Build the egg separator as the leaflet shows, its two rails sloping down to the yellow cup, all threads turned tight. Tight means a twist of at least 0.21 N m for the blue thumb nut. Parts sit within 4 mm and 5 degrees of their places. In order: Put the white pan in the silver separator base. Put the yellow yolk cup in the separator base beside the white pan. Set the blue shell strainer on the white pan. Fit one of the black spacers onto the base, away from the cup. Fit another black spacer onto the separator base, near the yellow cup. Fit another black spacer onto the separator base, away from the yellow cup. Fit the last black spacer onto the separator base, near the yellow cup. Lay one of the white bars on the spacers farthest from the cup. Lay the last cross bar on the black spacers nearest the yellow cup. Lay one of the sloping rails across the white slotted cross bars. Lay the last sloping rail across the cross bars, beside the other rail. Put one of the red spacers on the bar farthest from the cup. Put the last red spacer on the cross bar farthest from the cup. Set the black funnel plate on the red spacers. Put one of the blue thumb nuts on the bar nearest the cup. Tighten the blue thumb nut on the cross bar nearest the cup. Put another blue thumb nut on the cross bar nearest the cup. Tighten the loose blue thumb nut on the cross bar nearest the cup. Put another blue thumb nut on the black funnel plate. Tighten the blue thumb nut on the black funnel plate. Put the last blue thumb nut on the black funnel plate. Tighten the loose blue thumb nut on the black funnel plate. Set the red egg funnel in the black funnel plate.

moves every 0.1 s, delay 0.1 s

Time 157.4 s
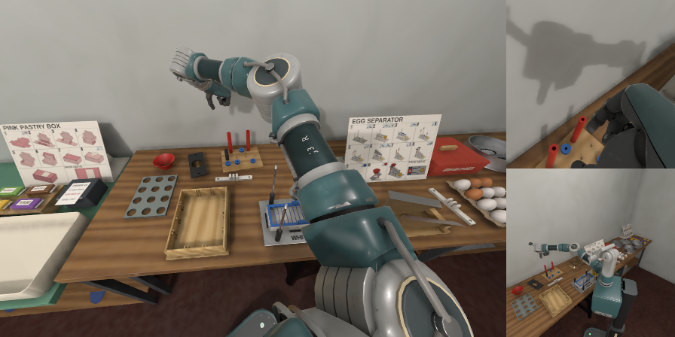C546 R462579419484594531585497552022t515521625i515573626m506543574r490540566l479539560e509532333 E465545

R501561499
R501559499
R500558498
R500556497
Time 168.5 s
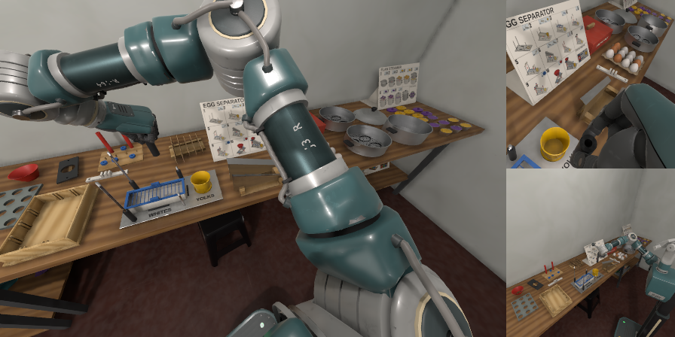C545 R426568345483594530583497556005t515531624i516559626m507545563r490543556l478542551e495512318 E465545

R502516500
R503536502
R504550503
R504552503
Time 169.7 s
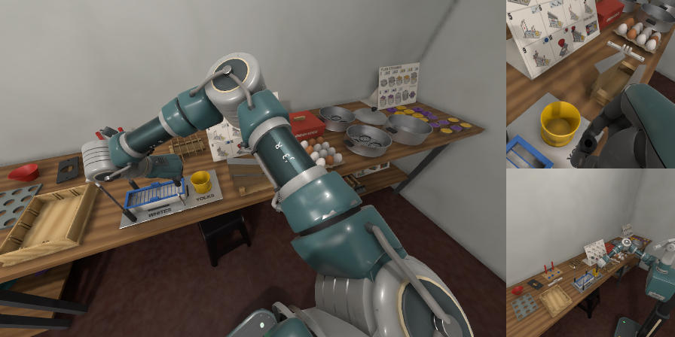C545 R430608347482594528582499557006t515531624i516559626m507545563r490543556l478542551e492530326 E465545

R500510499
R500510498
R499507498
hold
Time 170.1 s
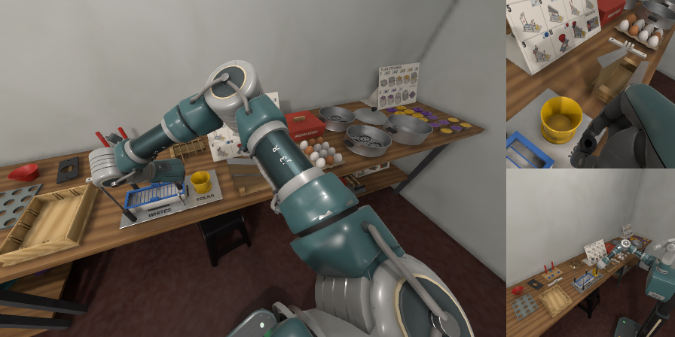C545 R430612347482594528582499557006t515531624i516559626m507545563r490543556l478542551e491533327 E465545

hold
hold
R498502498
R496505497
R495507496500500501500
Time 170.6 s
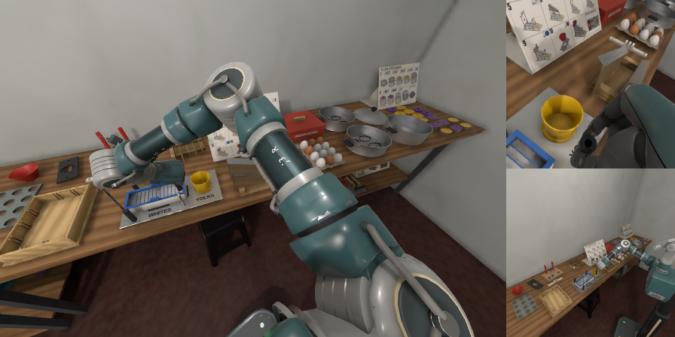C545 R429613347482594528582499557006t515531624i516559626m507545563r490543556l478542551e491534327 E465545

R495506496
R495506497500501501500
R495505497
R497503497
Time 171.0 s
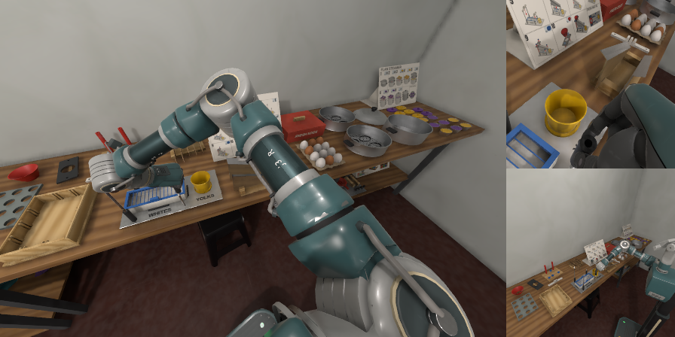C545 R427616346481594528583500556006t515531624i516559626m507545563r490543556l478542551e489536326 E465545

hold
hold
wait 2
R499501499
R499502499
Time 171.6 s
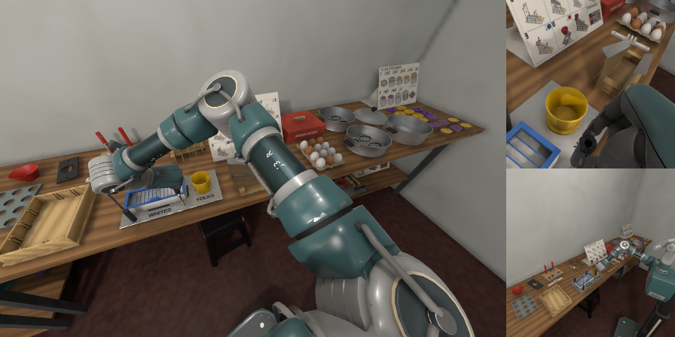C545 R427617346481594528583500556006t515531624i516559626m507545563r490543556l478542551e488536326 E465545

R500503498
R500502498
R500503498
R500503499
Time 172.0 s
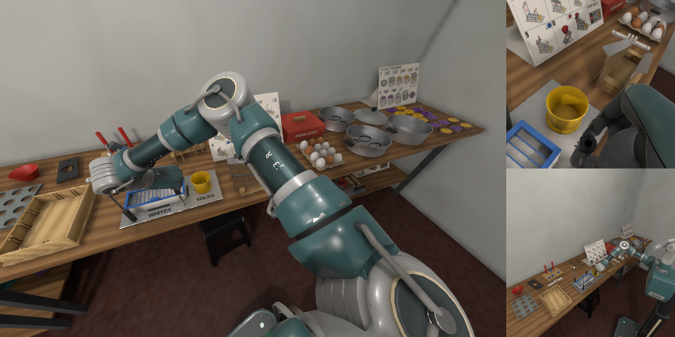C545 R427618346481594528583500556006t515531624i516559626m507545563r490543556l478542551e488537326 E465545

R500504499
R500504499
R500504498
R500504498
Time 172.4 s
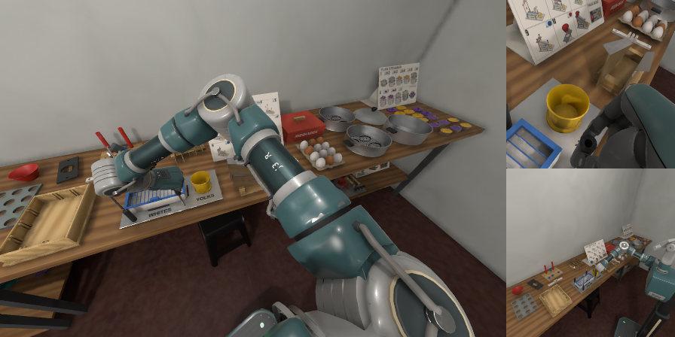C545 R427620346481594528583500556006t515531624i516559626m507545563r490543556l478542551e488538326 E465545

R500504498e501510503
R500505499e502513504
R500505499
R500499498
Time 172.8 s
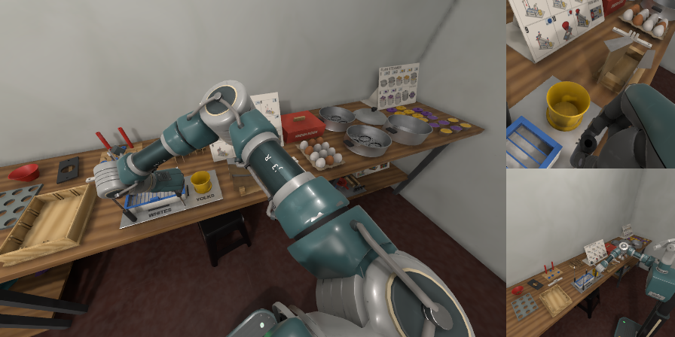C545 R427622346481594528583500556006t515531624i516559626m507545563r490543556l478542551e488541327 E465545

R500499498
hold
hold
hold
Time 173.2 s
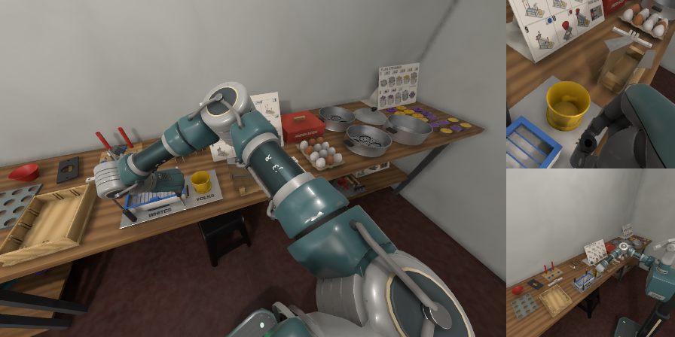C545 R427621346481594528583500556006t515531624i516559626m507545563r490543556l478542551e488541327 E465545

hold
hold
R499500499
R498500499501499499500
R498500498
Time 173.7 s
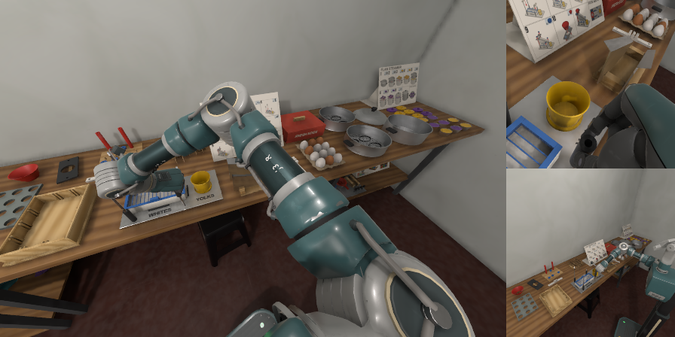C545 R427621346481594528583500556006t515531624i516559626m507545563r490543556l478542551e488541327 E465545

R499500497
R501500498
hold
R501500500
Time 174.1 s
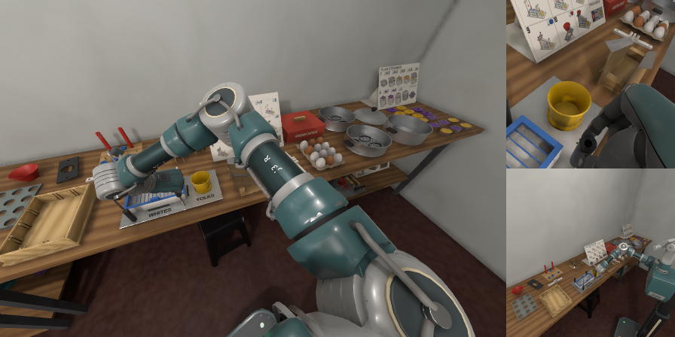C545 R426622346481594529582499557006t515531624i516559626m507545563r490543556l478542551e487542327 E465545

R500500500
hold
R499500499
hold
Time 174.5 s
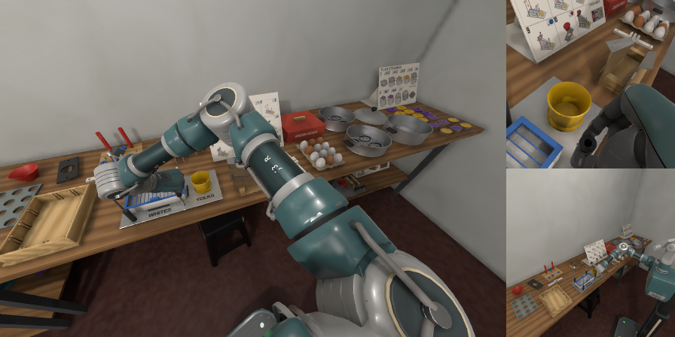C545 R427622346481594529582499557006t515531624i516559626m507545563r490543556l478542551e488542327 E465545

R499501498
R500502498
R500502498
hold
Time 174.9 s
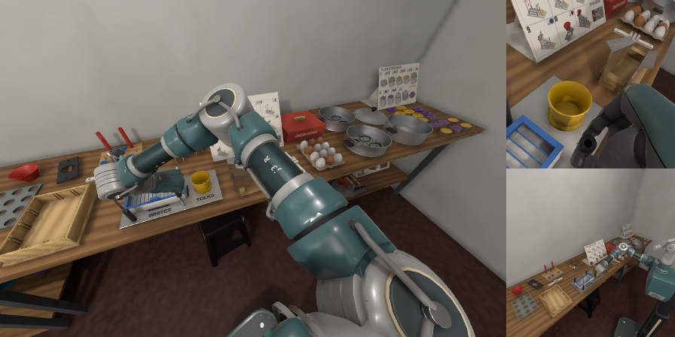C545 R426622346481594529582499557006t515531624i516559626m507545563r490543556l478542551e487542327 E465545

R500500498
hold
hold
R500513499
R500525499500500501500
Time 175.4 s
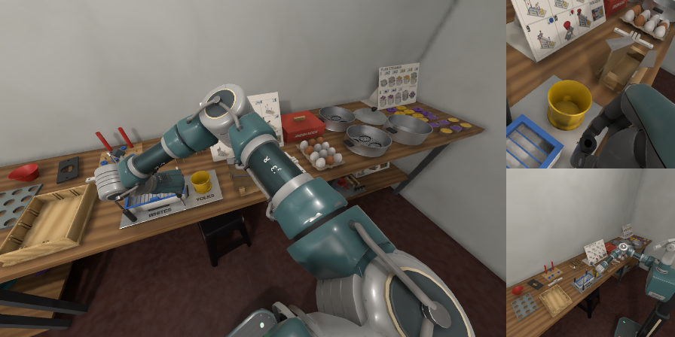C545 R426623346481594529582499557006t515531624i516559626m507545563r490543556l478542551e487542327 E465545

R500529498e496523501
R500523499e501524503
R501518499e500521502
R500514499
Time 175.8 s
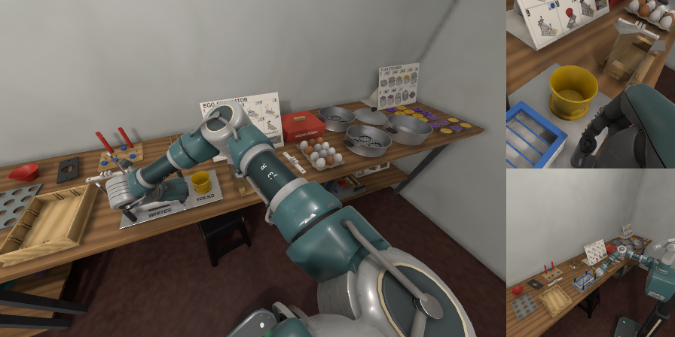C545 R427634346480594528582500557006t515531624i516559626m507545563r490543556l478542551e486550327 E465545

R499511498
R500510498
R500509499
R500508499
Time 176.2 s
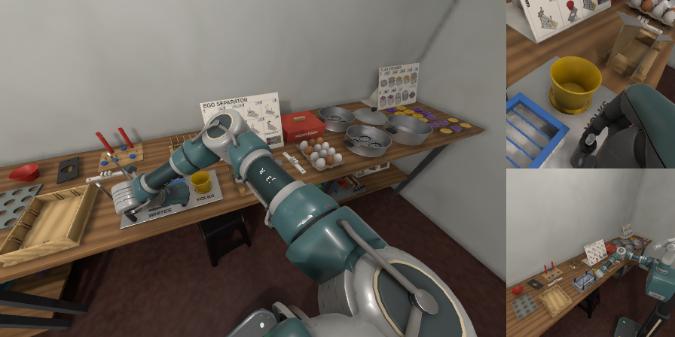C545 R427639346480594528582500557006t515531625i516559626m507545563r490543556l478542551e486555327 E465545

R500505499
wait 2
Rt500514496i502486495
Rt500505499i501495499
Rt500499500i500501500
Rt500499500i500501500
Rt500498500i500501500
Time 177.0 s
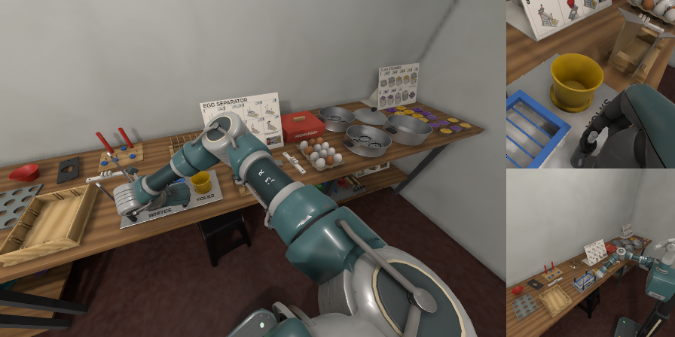C545 R426640346480594528582500557007t515530625i516560626m507545563r490543556l478542551e485556327 E465545

Rt500498500i499502500
Rt500495499i499507499m500500502r500499501l500499501
Rt500493500i499510499r500497503
Rt500496500i500507499m500499507r500498506l501498505
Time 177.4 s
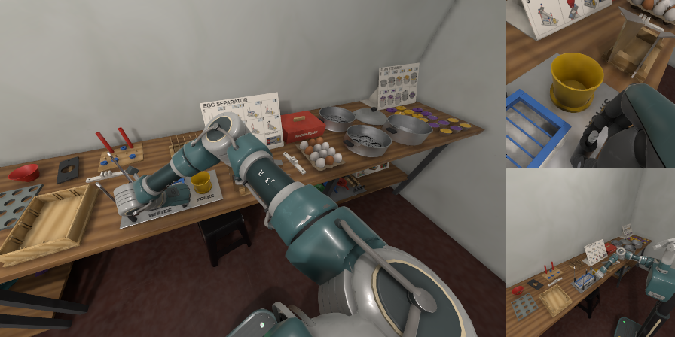C545 R427641346480594528582500557012t515527624i515563626m507545563r490542556l478542551e486556327 E465545

Rt500499500i500503500m500499504l501499504
Rt500501500m500499507r500500503l501499506
Rm500500505r500500502
Rm500500505r500500502l500499503
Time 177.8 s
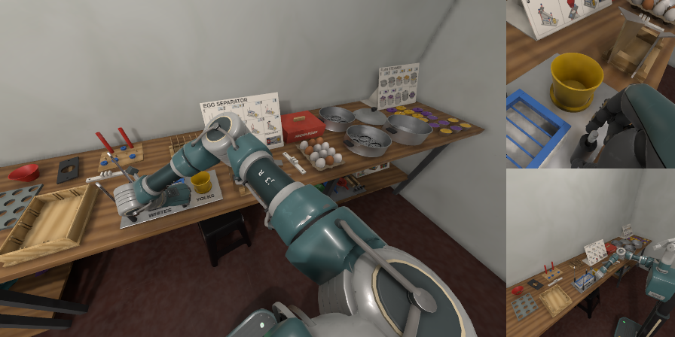C545 R427641346480594528582500557019t515523624i515570625m507543569r490540562l479540556e485556327 E465545

R500498498r500500502
R501494497r500500502l500500501
R503481493r500500502
R506467490
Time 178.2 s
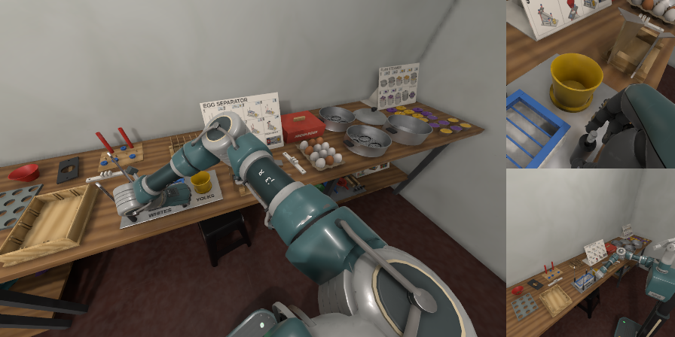C545 R427640346480594528582500557018t515524624i515570626m507543574r490540564l478539559e486555327 E465545

R506459490
R504461492
R501475496
R500490498
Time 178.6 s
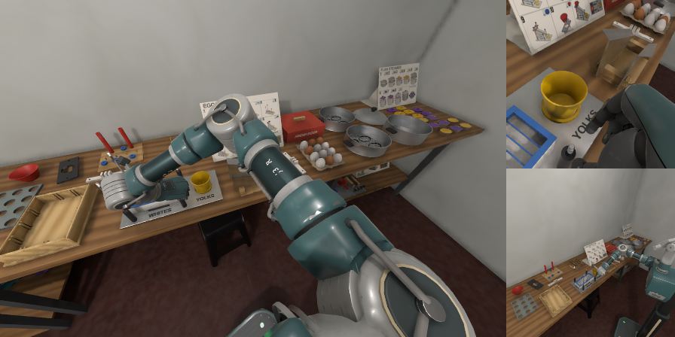C545 R429626343480594529582500557018t515524624i515570626m507543574r490540566l478539559e489546329 E465545

hold
hold
hold
hold
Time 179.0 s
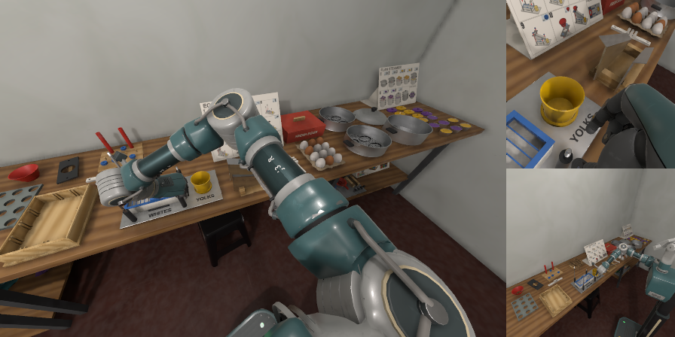C545 R429623343480594528582500557018t515524624i515570626m507543574r490540566l478539559e490545329 E465545

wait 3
Rt500499500i500501500m500500501
Rt500492502i501510502m499501512
Rt500479502i503522502m498512533
Rt500471499i506529499m497543546
Rt500474497i505522497m498557536
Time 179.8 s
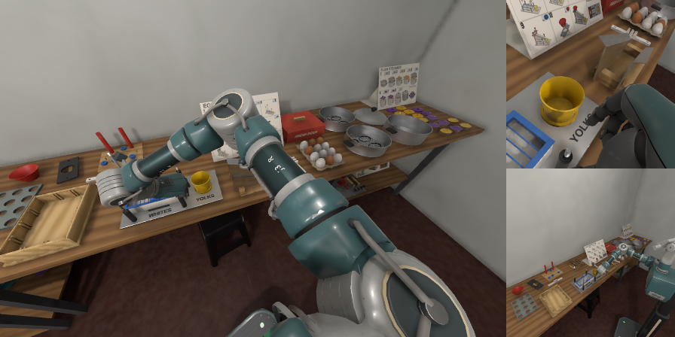C545 R429623343480594528582500557044t515509627i517588628m505549600r490540566l478539559e490545329 E465545

Ri506513497m502542517
Rm503524501
Rm502510498
Rm500506499
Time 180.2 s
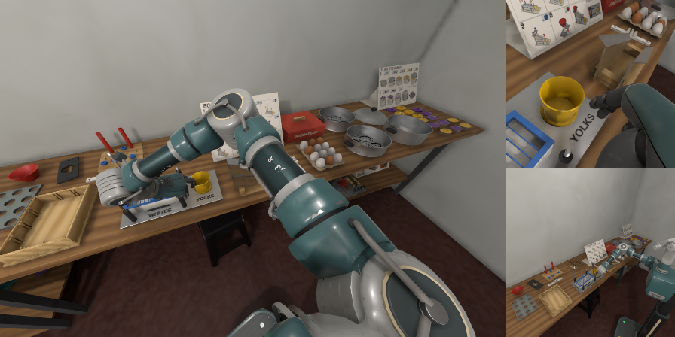C545 R429623343480594528582500557096t515489623i524605624m506603626r490540566l478539559e490545329 E465545

Rm500502500
hold
R509494504499500500500t500510501i500495501m500493500
R525482514498501499500t500515501i500489501m500488500
R540473523497502498500t500514501i500488501m500488500
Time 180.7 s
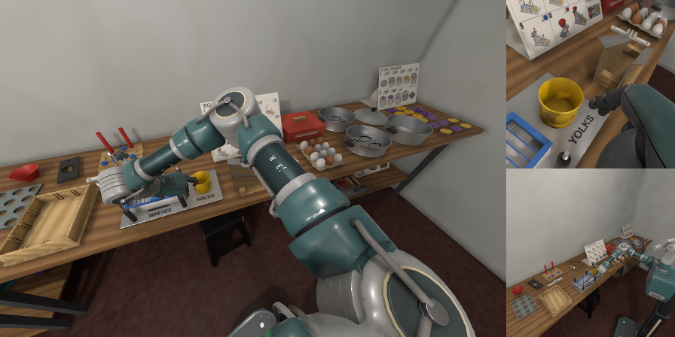C545 R431622344480594528582500557092t515494624i524602625m506602625r490540566l478539559e491544329 E465545

R546472527497502498500t500512500i500489500m500488500
R548478527496501498500t500513500i500489500m500488500
R548485528496501498500t500506500i500490500m500488500
R549492529497502497500t500505500i500490500m500494500
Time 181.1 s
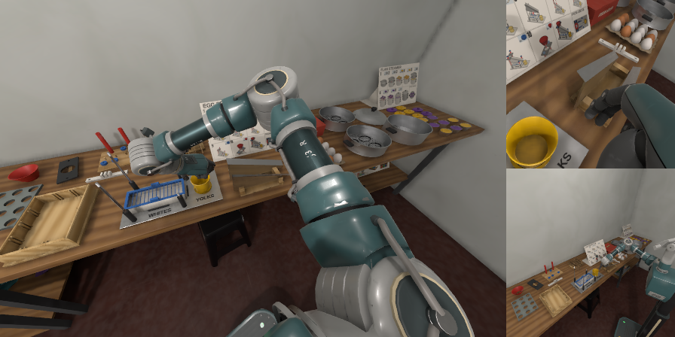C545 R449612355483596523583501556059t515511624i524586626m506586625r490540566l478539559e509537335 E465545

R550496529497502497500t500503500i500496500m500495500
R550498529497501497500i500496500m500496500
R551499529496501498500t501500500m500499500e544499500
R550500529496502498500t500506499i500495499m500497499r500500499l501500499
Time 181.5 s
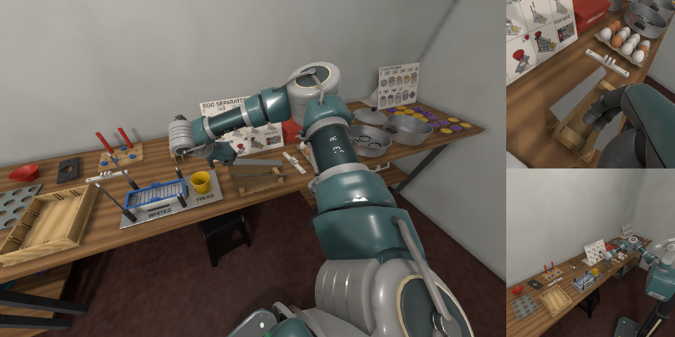C546 R469611367487597519584501554049t515514624i524579626m506579625r490540566l478539559e529536337 E465545

R550499529497502498500t500501500i500499500m500499500r500500501l501500500
R551499529497502497500t500507499i500497499m500495499r500500499l500500499
R551499529497501497500t500499500i500502500m500500501r500500501l500500501
R550499529497501497500m500501500
